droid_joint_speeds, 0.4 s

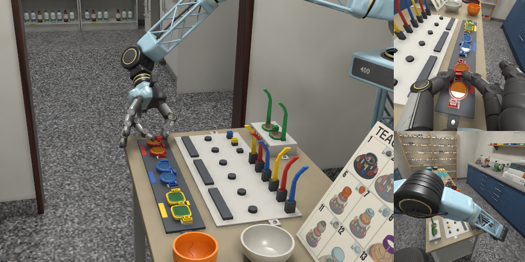R joints 40 70 12 66 41 77 -48, 799 -241 48, 15 82 -55, 99 -15 6, 13, tips 0 -21 176, 30 97 175, 0 15 178, -30 98 175. Torso joints 583. Base. Camera 1350 908 630, -47 -78 -41, -86 50 3

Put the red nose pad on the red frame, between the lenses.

[0.05, -0.03, 0.02, 0.17, 0.14, -0.20, 0.05, 1.00, 0.000, 0.000, 0.000, 0.000, 0.000, 0.000, 0.000, 0.000, 0.000, 0.000, 0.000, 0.000, 0.000, 0.000, 0.000, 0.000]
